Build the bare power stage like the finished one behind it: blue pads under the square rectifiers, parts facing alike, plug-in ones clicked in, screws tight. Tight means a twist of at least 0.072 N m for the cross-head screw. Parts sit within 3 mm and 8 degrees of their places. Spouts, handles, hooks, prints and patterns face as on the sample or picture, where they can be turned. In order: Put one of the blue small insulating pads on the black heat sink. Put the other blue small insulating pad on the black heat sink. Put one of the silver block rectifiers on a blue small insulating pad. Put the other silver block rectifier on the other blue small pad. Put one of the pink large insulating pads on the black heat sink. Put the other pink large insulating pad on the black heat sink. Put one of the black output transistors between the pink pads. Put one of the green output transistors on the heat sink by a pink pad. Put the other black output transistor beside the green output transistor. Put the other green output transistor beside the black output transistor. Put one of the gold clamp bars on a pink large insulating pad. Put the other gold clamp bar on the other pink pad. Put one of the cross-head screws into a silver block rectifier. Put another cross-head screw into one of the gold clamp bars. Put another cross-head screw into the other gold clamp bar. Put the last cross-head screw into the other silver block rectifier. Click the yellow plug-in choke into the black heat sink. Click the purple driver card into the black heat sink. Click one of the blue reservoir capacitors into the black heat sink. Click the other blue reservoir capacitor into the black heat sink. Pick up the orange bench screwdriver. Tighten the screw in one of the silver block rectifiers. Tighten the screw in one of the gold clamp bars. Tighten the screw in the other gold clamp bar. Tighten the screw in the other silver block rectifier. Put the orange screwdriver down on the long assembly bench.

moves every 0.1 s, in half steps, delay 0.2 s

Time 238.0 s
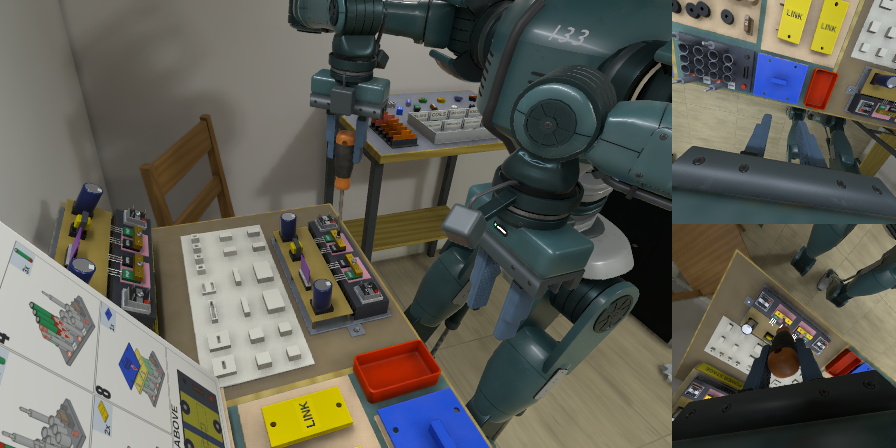C534 R507581417499600499591501458032e489537490 L544582332500600500465500594034e605535289

R498504499499610502500
R498504499499610502500
R498504499499610502500
R498504499499604502500e500490500
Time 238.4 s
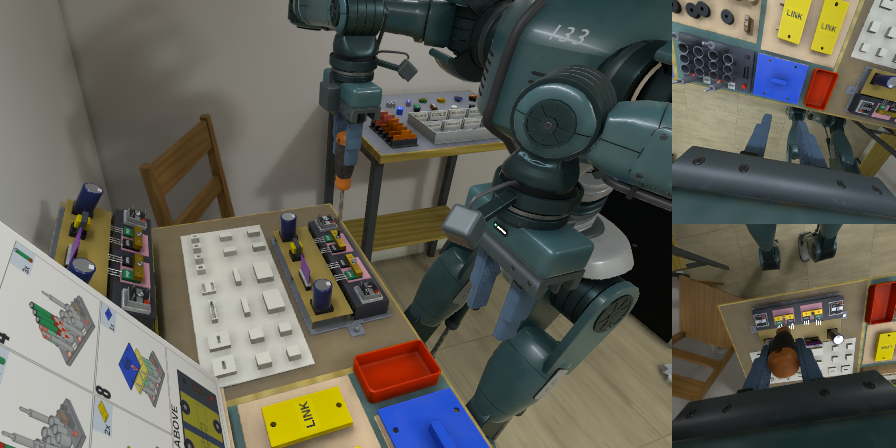C534 R507581417498600500532500405032e489535489 L544582332500600500465500594034e605535289

R498504499499564502500
hold
hold
hold
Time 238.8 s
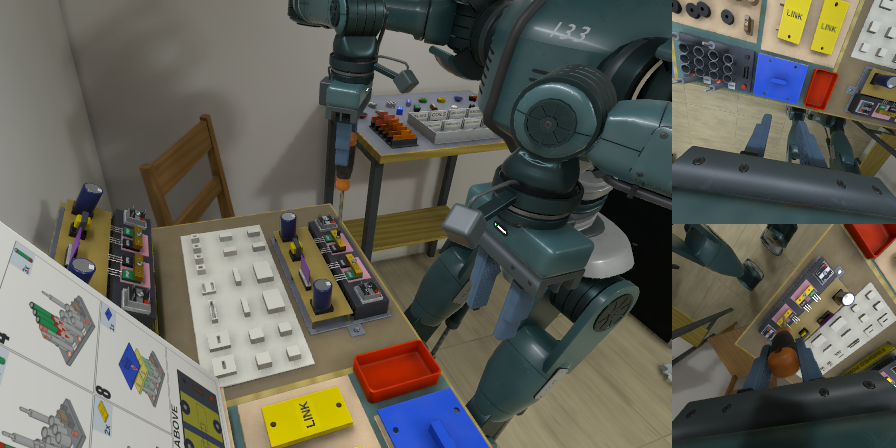C534 R507581417498600501474500403032e489533489 L544582332500600500465500594034e605534289

R498500499499496502500
R498496499497484501500
R498494499497448501500
R499496497499412502500
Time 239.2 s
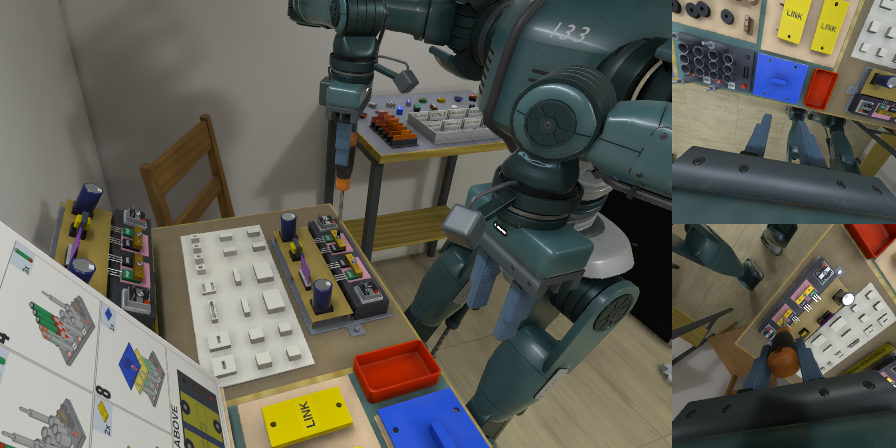C534 R507581417498600501477500403032e489533489 L544583332501600500465500594034e605534289

R501500498500396500500
R500500500500396500500
R500500500500394500500
R500500500500394500500
